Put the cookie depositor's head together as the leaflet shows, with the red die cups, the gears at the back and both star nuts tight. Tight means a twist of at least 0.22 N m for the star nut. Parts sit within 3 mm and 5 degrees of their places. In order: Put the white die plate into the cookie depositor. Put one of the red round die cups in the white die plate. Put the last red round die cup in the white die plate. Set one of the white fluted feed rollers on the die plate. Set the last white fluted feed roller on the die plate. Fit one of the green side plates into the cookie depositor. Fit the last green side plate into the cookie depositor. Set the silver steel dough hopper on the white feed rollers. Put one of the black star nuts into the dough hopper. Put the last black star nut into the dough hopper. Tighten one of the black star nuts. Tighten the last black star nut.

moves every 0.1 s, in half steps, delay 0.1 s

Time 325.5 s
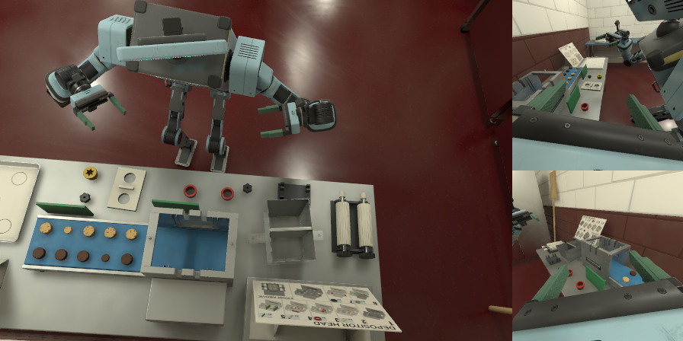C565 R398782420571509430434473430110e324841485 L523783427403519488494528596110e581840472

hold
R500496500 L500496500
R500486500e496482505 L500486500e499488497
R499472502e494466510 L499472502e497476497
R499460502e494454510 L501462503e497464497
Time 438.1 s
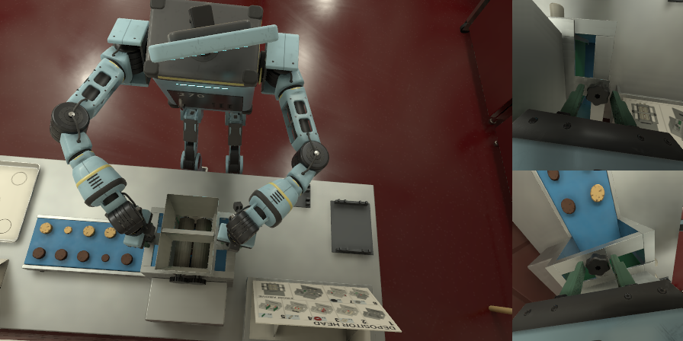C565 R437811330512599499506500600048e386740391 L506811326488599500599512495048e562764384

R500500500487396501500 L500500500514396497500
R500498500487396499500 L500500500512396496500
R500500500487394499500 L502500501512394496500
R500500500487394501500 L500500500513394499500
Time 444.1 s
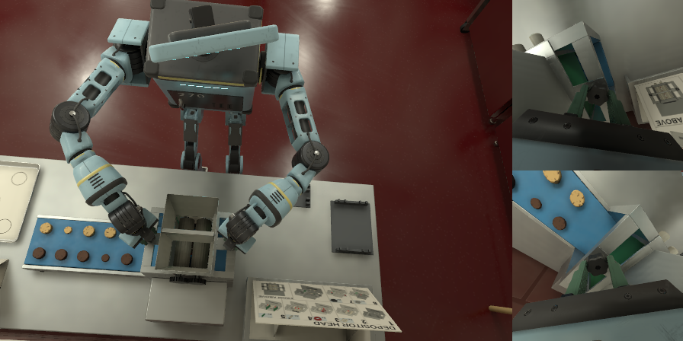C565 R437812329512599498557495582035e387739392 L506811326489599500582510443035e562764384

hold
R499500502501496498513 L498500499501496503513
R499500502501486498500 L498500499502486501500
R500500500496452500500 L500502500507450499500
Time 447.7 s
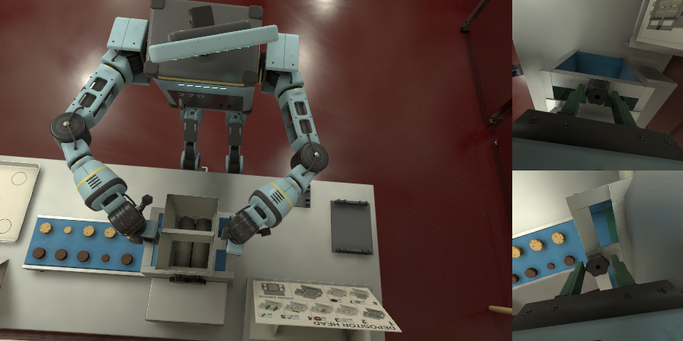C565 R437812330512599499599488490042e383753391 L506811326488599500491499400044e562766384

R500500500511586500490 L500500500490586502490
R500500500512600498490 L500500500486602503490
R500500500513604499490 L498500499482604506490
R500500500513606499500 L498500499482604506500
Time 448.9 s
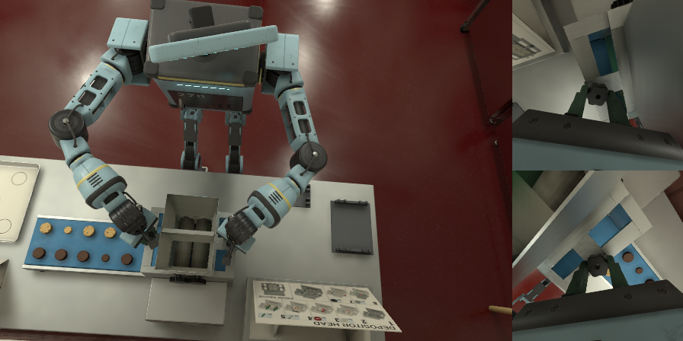C565 R437812330511599497440504420034e383749391 L506811326490599501421491560035e561765383

R500498500518604494500 L498498499486606507500
R500498500518604494500 L500498500486604507500
R500498500518606494500e504490502 L500498500485604505500
R500498500516606494500 L500498500484604502500
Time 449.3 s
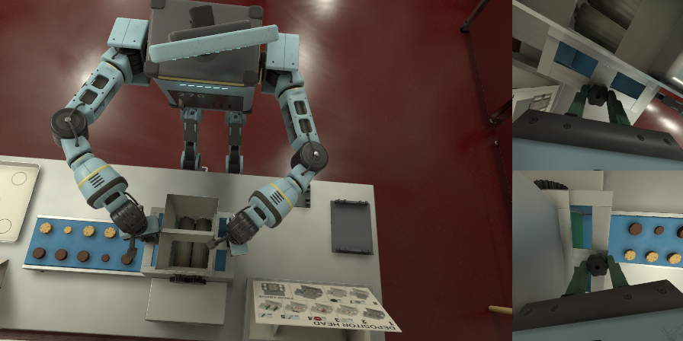C565 R437812330510599498401510486035e384747391 L506811326488599501487497599034e562765384

R500498500515604495500 L500498500484604502500
R500498500515604495500 L498498499483606504500
R500498500515606495500 L498498499481606505500
R500498500514604497500 L498498499481604505500
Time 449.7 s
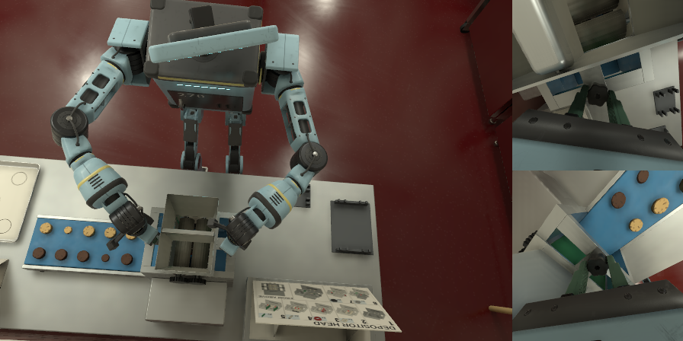C565 R437812330511599499421509561035e385745391 L506811326489599503561504579034e561764383

R500498500514604497500e506484500 L498498499482604508500
R500498500513604499500 L498498499483606510500
R499498502515604500500 L498498499483598510500
R499498502515604500500 L498498499488562508500
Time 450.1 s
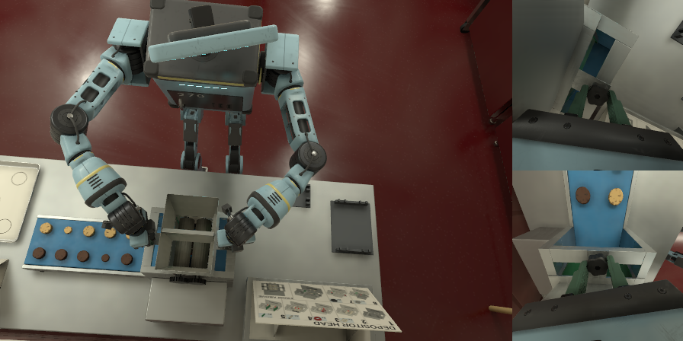C565 R437812329512599498497502600034e386741392 L506811326490600502599509503035e561764383

R499498502515598500500
R499498502513564499500
L500498500498506504500
hold
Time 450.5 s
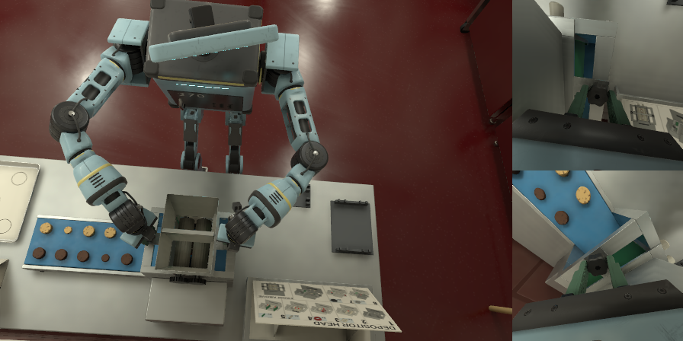C565 R437812329511599497549497587034e387739392 L506811326490599501599511487035e561764384

hold
R500498500504504495526 L498498499498504504525
hold
hold
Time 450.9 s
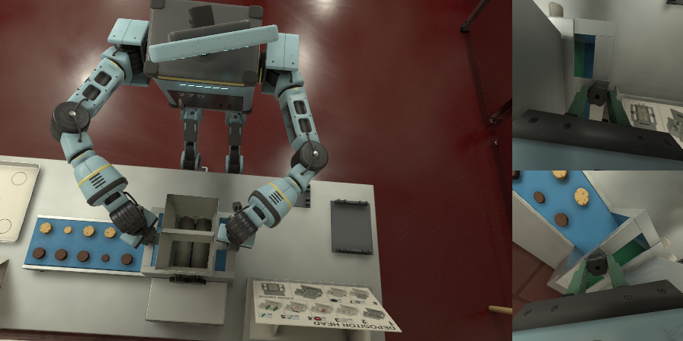C565 R437812329511599498550497586037e387739391 L506811326489599501598511486037e561764384

hold
R499496502503502499500 L502498501
R497478501 L504478500
R493458501 L506458500
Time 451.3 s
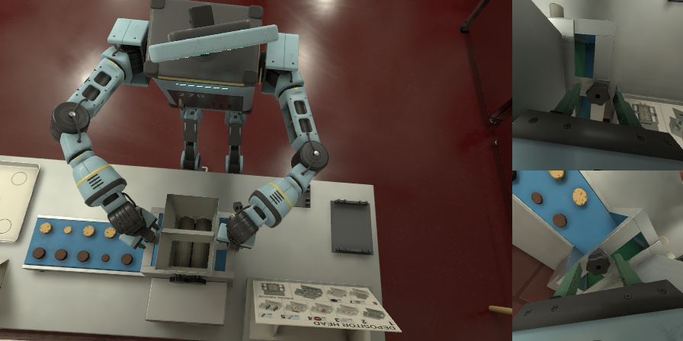C565 R437812329512599499552494585060e387740391 L506811326488599501598512484060e562764384

R485446505500500496500 L514446504500500506500
R476448512499500487500 L525448508501500513500
R464458518498500478500 L540456513502500522500
R453470524500500470500 L551468519500500530500
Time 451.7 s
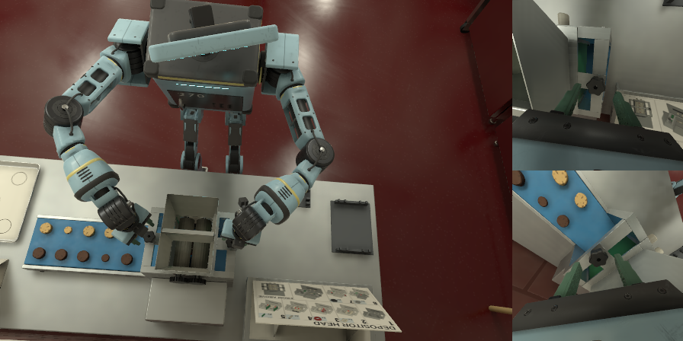C565 R433801331517599499552492585060e382736394 L509801327483599500597517484060e566760385

R448474526499500465500 L557476519501498533500
R448476526499500467500 L555476519501500533500
R457482521498500473500 L543480516501500529500e559510535
R470486515498500480500 L531486513502500520500
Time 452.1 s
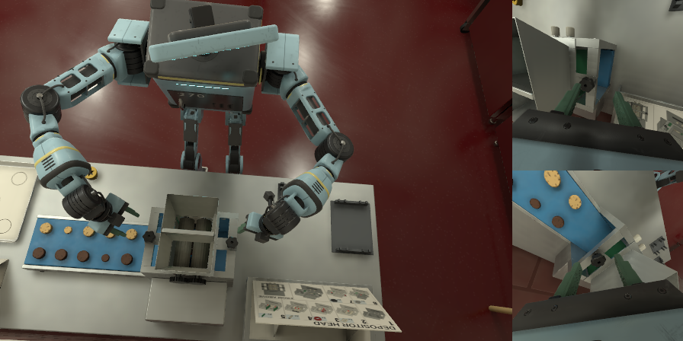C565 R423795336540592498548481585060e364739404 L521794331461592500591539484060e583763393

R484492508500500489500 L517494507502500512500
R495498502502500496500 L506498500
hold
hold
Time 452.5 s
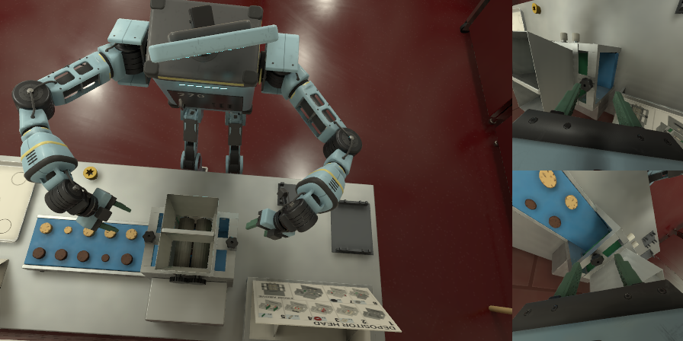C565 R418794338548587498546476585060e358741408 L525793333451587501586548485060e589764397

hold
hold
hold
hold
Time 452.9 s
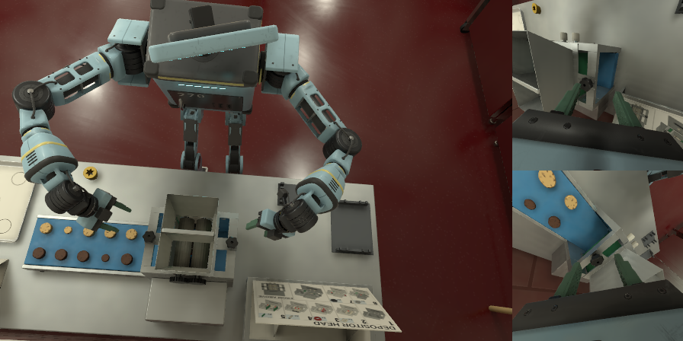C565 R419794338548587498546476585060e358741408 L525793333452587501586548485060e589764397

hold
hold
hold
hold
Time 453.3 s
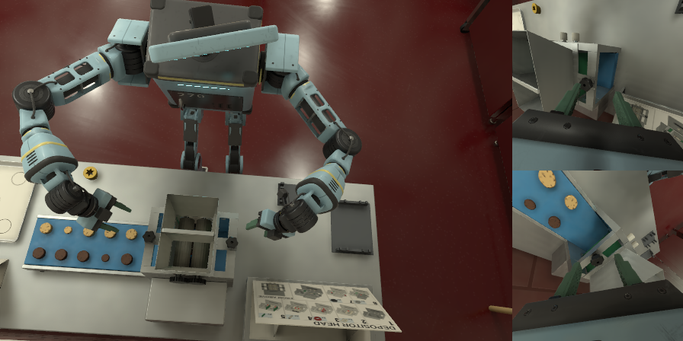C565 R419794338548588498546476585060e358741408 L525793333452588501586548485060e589764397

done
